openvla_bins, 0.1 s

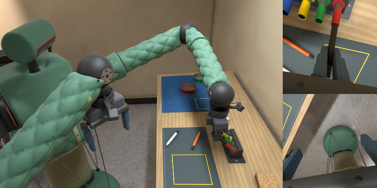R -92 122 623, 9 84 54, -75 41 -52, 110. L 305 176 868, 10 84 54, -6 54 -84, 11. Camera 759, -9 -84 -54

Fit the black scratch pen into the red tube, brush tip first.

128 128 128 128 128 128 255 129 129 129 128 128 128 0
